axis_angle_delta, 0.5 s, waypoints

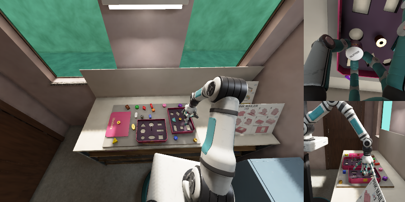R 609 -29 101, 0 0 -100, 50 87 0, 32, tips 0 -24 147, 105 -34 136, 14 20 147, -14 19 147, -105 -34 136. Base. Camera 19 202 921, 64 13 -76, 20 -98 0

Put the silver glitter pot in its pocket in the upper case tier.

position: -1.2 0.0 -0.1; rotation: 0.10 0.13 -0.99 3.2; gripper: 1.8; thumb: 0.0 0.3 -0.1; index: -0.2 0.1 0.1; middle: -0.1 -0.2 -0.1; ring: 0.2 -0.2 0.0; little: 0.0 0.0 0.0
base: 0.0 0.0 0.0
